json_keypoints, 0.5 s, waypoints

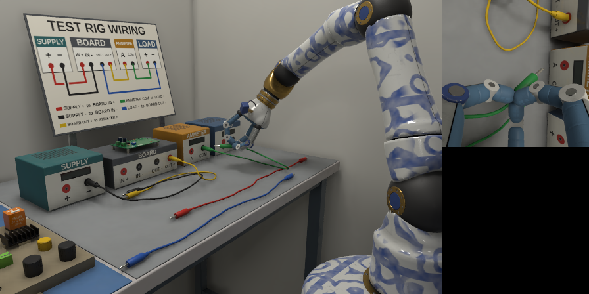R 585 -66 70, 40 43 -81, 91 -32 28, 1, tips 0 -10 132, 5 3 129, -8 6 133. Base. Camera -138 631 323, 72 -65 -25, -67 -74 0
{"arm": {"points": [537.2, -116.6, 167.5, 575.4, -62.2, 67.1, 594.5, -68.8, 72.9], "thumb": [0.0, -9.6, 132.2], "index": [5.4, 3.0, 129.5], "middle": [-7.9, 5.8, 132.8]}, "base": [0.0, 0.0, 0.000]}

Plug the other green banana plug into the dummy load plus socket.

{"arm": {"points": [587.4, -187.0, 153.5, 648.5, -158.1, 53.8, 661.3, -172.3, 59.6], "thumb": [0.0, -2.5, 127.5], "index": [-1.0, -0.5, 124.9], "middle": [2.6, -1.4, 124.1]}}
